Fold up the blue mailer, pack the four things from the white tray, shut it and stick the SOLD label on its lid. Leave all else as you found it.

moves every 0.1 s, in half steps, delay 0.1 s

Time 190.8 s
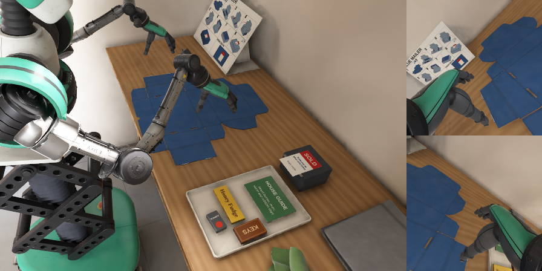C544 R518665454499600500597501525096t515488623i521606624m504606625r487607622l472604602e459657381 L462666550500600500403500475096t515512623i521394624m504394625r487393622l472396602e363654530

hold
R500492500e494498506 L500492500
R500474500e480486517 L500476500e500480500
R498458501e472470522 L498458501e497462499
R497452499499500498500e471460520 L497452499e497454499
R497460499e470462518 L497460499e497454499
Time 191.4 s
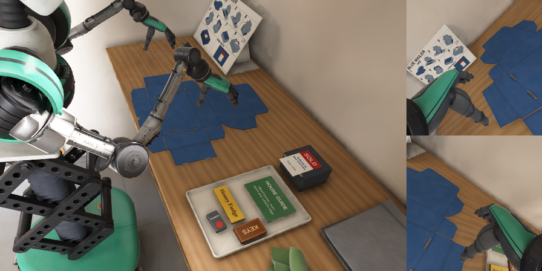C544 R518659454499600500597500525096t515488623i521606624m504606625r487607622l472604602e456653384 L462659550501600500403501475096t515512623i521394624m504394625r487393622l472396602e363650530

R500474500500500500500e472472518 L500474500e495464497
Re477490518 L502490499e497482499
R502504499
hold
hold
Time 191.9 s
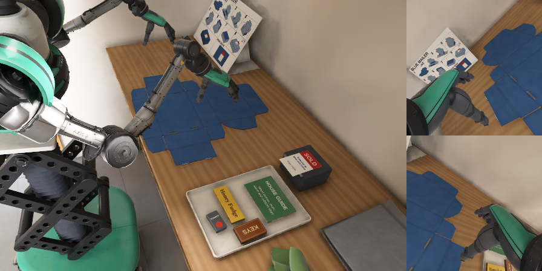C544 R518655454499600500597501525096t515488623i521606624m504606625r487607622l472604602e449648389 L462655550500600499403500475096t515512623i521394624m504394625r487393622l472396602e363642530

R498496501500500500500
hold
B496503503
B490509508
B483516514
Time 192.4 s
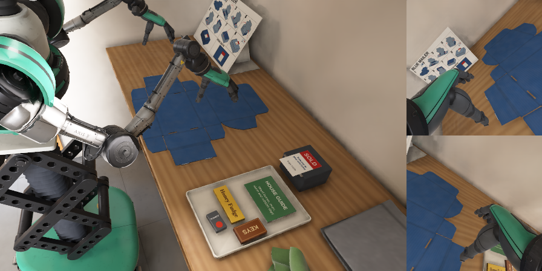C544 R517655455499600500597501526096t515488623i521606624m504606625r487607622l472604602e449648389 L460655551500600500403500474096t515512623i521394624m504394625r487393622l472396602e362642530

B477522519
B472526523
B469528525
B468529526
B470527525
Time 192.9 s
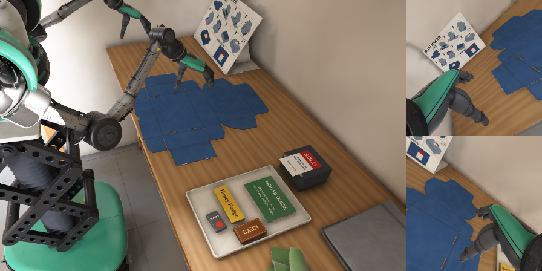C544 R495654476499600500594501533096t515488623i521606624m504606625r487607622l472604602e435648403 L431655566500600499406500466096t515512623i521394624m504394625r487393622l472396602e338642536

R501500497 B473524522
B478520518
B484515513
B491508507
hold
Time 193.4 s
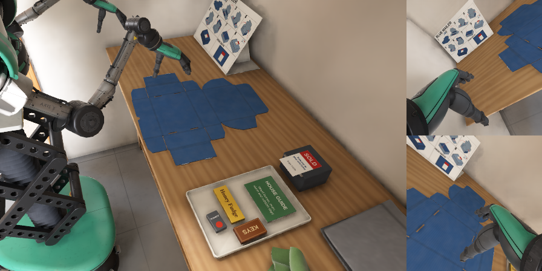C544 R477654490500600500592500540096t515488623i521606624m504606625r487607622l472604602e421648415 L406654576501600499408501460096t515512623i521394624m504394625r487393622l472396602e313642541

hold
hold
hold
hold
hold
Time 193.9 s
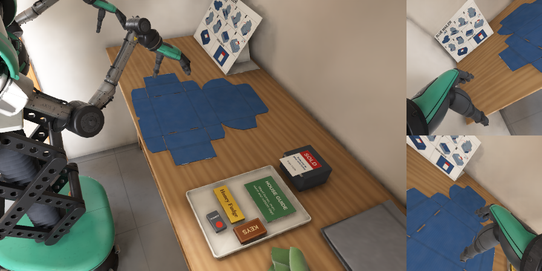C544 R477654490499600500592501540096t515488623i521606624m504606625r487607622l472604602e420648415 L407654576501600500408500460096t515512623i521394624m504394625r487393622l472396602e312642541

hold
R506502494 L508502497m500501500r500501500
R525514468499498503500t500506501i500494501m500494500r500494500l500496502e525496460 L539512489499504503500t500494501i500506501m500506500r500506500l500504502
R548528440497496505500t500511501i500489501m500488500r500488500l500491504e548490423 L573524478499508504500t500489501i500511501m500512500r500512500l500509504
R561534425497496505500t500511501i500488501m500488500r500488500e550484410 L592528474499510504500t500488501i500512501m500512500r500512500
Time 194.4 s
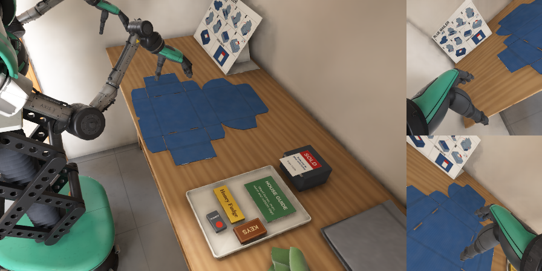C544 R480656486499600499591502541096t515491624i521602625m504603625r488603622l472602604e422648412 L412656575499600499408499462096t515509624i521398625m504397625r488397622l472398604e314642542

R565536422498496507500t500512500i500488500m500488500r500488500e534488424 L596528470499510504500t500487500i500512500m500512500r500512500
R561534425498496507500t500511500i500489500m500488500r500489500l501495503 L592528474499510504500i500507500m500507500r500506500l501505503
R560534425497496505500t500511500i500495500m500497500r500494500l501494503 L590530474499510503500t500489500i500505500m500503500r500506500l501507503
R560532425499496504500t500502500m500499500r500499500l501492503 L590528472499510503500t500498500i500501500m500502500r500502500l501508503
R560534425499496504500t500503500i500499500m500499500r500498500 L592528472499510503500t500497500i500501500m500501500r500505500
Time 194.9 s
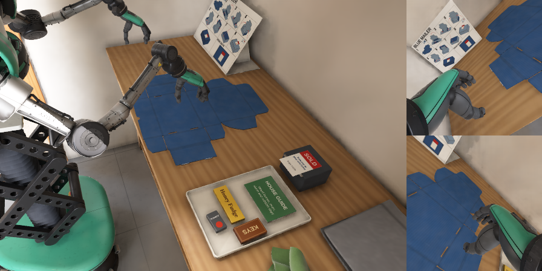C544 R497666465493600496589508544063t515509624i521586626m504588625r488587622l473592608e430645393 L437665568493600498405493470065t515491624i521412626m504411625r488411622l473409608e335641546

R561534425497496505500t501516499i500491500m500493500 L594530471501510502500t501483499i500509500m500506500r500503500
R561534425497498505500t500501500i500499500m500498500r500498500 L594530471501510502500t500499500i500501500m500502500r500502500
R558538426497498503500i500501500m500499500 L594530471499510503500t500496500i500503500m500502500r500501500
R551546432497496503500i500503500 L592530474499510503500t499509500i500498500m500501500
R537566454 L590534472501510504500
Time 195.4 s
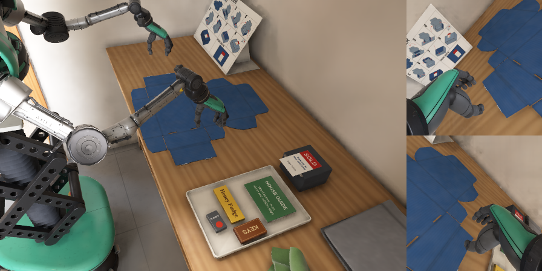C544 R513677445488599494587513547058t515512624i521584626m504585625r488585622l473587610e432642385 L461673560489599497403488479055t515485624i521416626m504415625r488415622l473413610e360640541

R520578477 L584542474501508502500
R506556492500500500500 L557562481500506500500
L528576489
L509554495
L501520497
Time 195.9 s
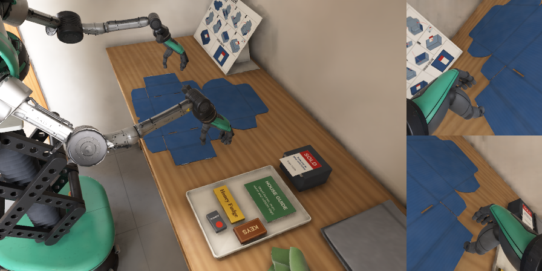C544 R517689440487599494587514548060t515510624i521584626m504585625r488585622l473587610e432643384 L477688556486599498402485485060t515491624i521416626m504416625r488415622l473413610e378635532

hold
L500500500500500500500
L500500500
hold
hold
hold
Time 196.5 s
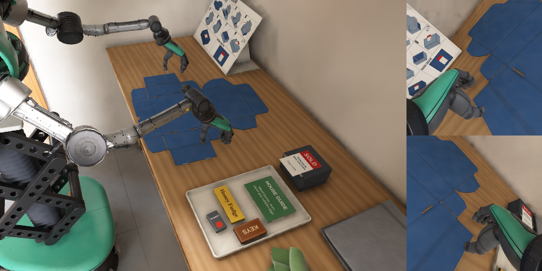C544 R517689440488599493587514548060t515510624i521584626m504585625r488585622l473587610e432643384 L477689556486599498402486485060t515491624i521416626m504416625r488415622l473413610e378636531

hold
R498498501 L498498501
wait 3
R496516501 L497522499
R494532500 L496544499
R492538501 L496544499
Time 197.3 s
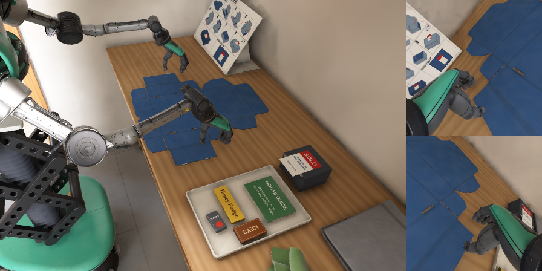C544 R516690440488599494587514548060t515510624i521584626m504585625r488585622l473587610e431643384 L476691556486599498402486485060t515491624i521416626m504416625r488415622l473413610e378636531

R492536501 L497530499
R494530500 L497516499
R498518501
R500510500
hold
